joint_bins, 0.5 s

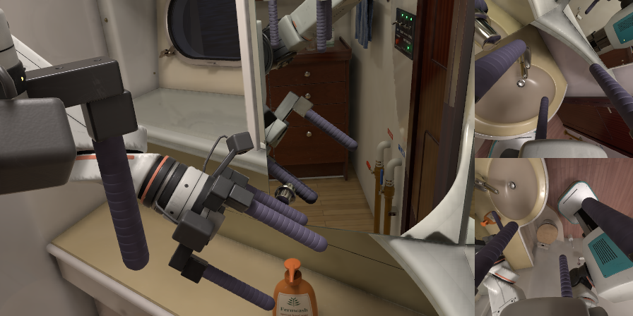R joints 125 15 100 92 76 134 -145, 431 58 1345, 0 0 -100, 0 -100 0, 116. L joints 169 -5 -16 133 131 -40 -71, 619 270 1188, 81 -22 -54, 27 -67 69, 116. Torso joints 791. Camera 553 -141 1510, 3 91 -42, 99 -8 -10

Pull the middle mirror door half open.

done
